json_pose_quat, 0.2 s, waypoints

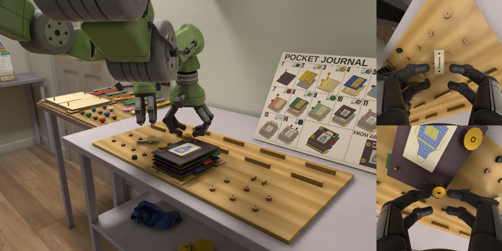R 479 65 870, 7 5 -100, -52 86 0, 27, tips 19 -22 131, 18 21 131, -18 20 130, -18 -20 131. L 456 225 866, -12 -17 -98, 66 72 -21, 33, tips 19 25 131, 18 -25 131, -18 -24 131, -18 24 130. Base. Camera -100 -529 1183, 66 68 -33, 71 -70 -2
{"right": {"position": [0.479, 0.065, 0.870], "rotation": [0.041, -0.269, 0.962, 0.012], "gripper": 0.027, "thumb": [0.019, -0.022, 0.131], "index": [0.018, 0.021, 0.131], "middle": [-0.018, 0.020, 0.130], "ring": [-0.018, -0.020, 0.131]}, "left": {"position": [0.456, 0.225, 0.866], "rotation": [0.023, -0.361, -0.927, 0.102], "gripper": 0.033, "thumb": [0.019, 0.025, 0.131], "index": [0.018, -0.025, 0.131], "middle": [-0.018, -0.024, 0.131], "ring": [-0.018, 0.024, 0.130]}, "base": [0.000, 0.000, 0.000]}

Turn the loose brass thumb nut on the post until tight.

{"right": {"position": [0.471, 0.072, 0.870], "rotation": [0.036, -0.501, 0.864, 0.022], "thumb": [0.019, -0.022, 0.130], "index": [0.018, 0.023, 0.131], "ring": [-0.018, -0.020, 0.130]}, "left": {"rotation": [0.023, -0.361, -0.927, 0.101], "middle": [-0.018, -0.024, 0.130], "ring": [-0.018, 0.025, 0.130]}}
